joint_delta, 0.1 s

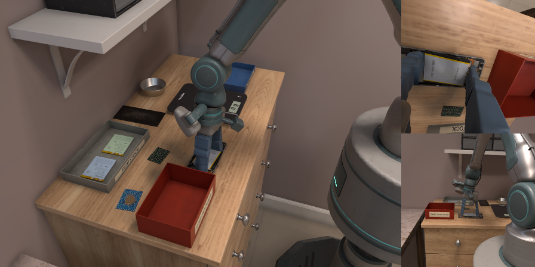R joints -18 34 114 20 29 6, 505 195 869, 2 18 -98, 10 98 18, 76. Torso joints 171. Camera 303 772 1479, 26 -73 -64, -94 -34 0

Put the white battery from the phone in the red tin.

R500489500495509506492
